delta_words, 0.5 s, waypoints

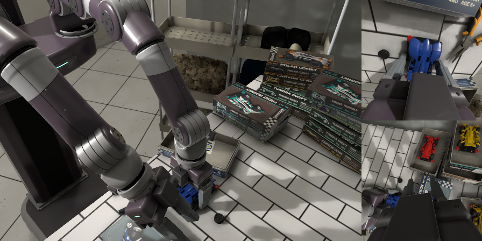R 3 531 289, 61 77 -21, -32 0 -95, 42. L 18 653 455, 1 100 -1, -70 2 72, 79. Camera 670, -1 67 74, 100 1 0

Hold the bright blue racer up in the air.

R right 0 L left 2 down 4 near 2 tipleft 1
